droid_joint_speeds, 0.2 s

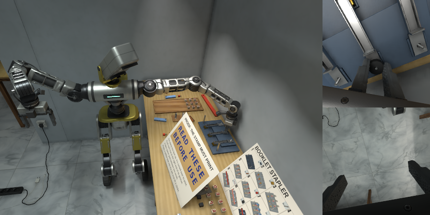R joints 3 124 20 112 130 -96 29, 317 -340 324, 0 0 -100, 0 100 0, 110. L joints 59 97 -81 53 106 -75 7, 221 733 53, 0 0 -100, -80 61 0, 23. Torso joints 365. Base. Camera 1097 106 1009, -77 14 -63, 16 99 4

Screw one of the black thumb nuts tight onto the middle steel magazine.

[0.00, -0.01, 0.00, 0.00, 0.00, 0.00, 0.00, 0.00, 0.00, 0.01, 0.00, 0.01, 0.00, 0.00, 0.03, 0.65, 0.000, 0.000, 0.000, 0.00]
